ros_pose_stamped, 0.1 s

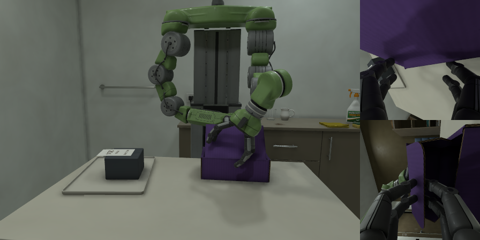R 427 58 139, 100 -3 5, 5 0 -100, 3, tips 18 -12 147, 18 7 146, -18 6 146, -18 -12 146. L 563 32 103, -19 -51 -84, 38 75 -54, 99, tips 18 58 147, 18 -57 146, -18 -57 147, -18 57 147. Base. Camera 1388 -6 341, -98 -13 -17, -13 99 0
right_pose: {position: {x: 0.4271, y: 0.0580, z: 0.1388}, orientation: {x: -0.479, y: 0.494, z: -0.521, w: 0.506}}
right_gripper: {position: 0.0027}
right_thumb: {thumb_x: 0.0184, thumb_y: -0.0122, thumb_z: 0.1466}
right_index: {index_x: 0.0184, index_y: 0.0066, index_z: 0.1463}
right_middle: {middle_x: -0.0184, middle_y: 0.0064, middle_z: 0.1456}
right_ring: {ring_x: -0.0184, ring_y: -0.0122, ring_z: 0.1460}
left_pose: {position: {x: 0.5631, y: 0.0316, z: 0.1026}, orientation: {x: -0.214, y: -0.935, z: 0.282, w: 0.035}}
left_gripper: {position: 0.0991}
left_thumb: {thumb_x: 0.0181, thumb_y: 0.0582, thumb_z: 0.1466}
left_index: {index_x: 0.0184, index_y: -0.0569, index_z: 0.1464}
left_middle: {middle_x: -0.0184, middle_y: -0.0569, middle_z: 0.1470}
left_ring: {ring_x: -0.0184, ring_y: 0.0569, ring_z: 0.1467}
base: {forward: 0.0000, left: 0.0000, turn_left: 0.000}

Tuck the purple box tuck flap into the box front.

right_pose: {position: {x: 0.4269, y: 0.0574, z: 0.1320}, orientation: {x: -0.521, y: 0.538, z: -0.475, w: 0.462}}
right_gripper: {position: 0.0031}
right_thumb: {thumb_x: 0.0184, thumb_y: -0.0132, thumb_z: 0.1466}
right_index: {index_x: 0.0184, index_y: 0.0076, index_z: 0.1453}
right_middle: {middle_x: -0.0184, middle_y: 0.0084, middle_z: 0.1446}
right_ring: {ring_x: -0.0184, ring_y: -0.0132, ring_z: 0.1460}
left_pose: {position: {x: 0.5620, y: 0.0312, z: 0.1022}, orientation: {x: -0.208, y: -0.937, z: 0.279, w: 0.039}}
left_gripper: {position: 0.0957}
left_thumb: {thumb_x: 0.0191, thumb_y: 0.0542, thumb_z: 0.1466}
left_index: {index_x: 0.0184, index_y: -0.0570, index_z: 0.1463}
left_middle: {middle_x: -0.0184, middle_y: -0.0572, middle_z: 0.1470}
left_ring: {ring_x: -0.0184, ring_y: 0.0571, ring_z: 0.1466}
base: {forward: 0.0001, left: 0.0002, turn_left: 0.000}
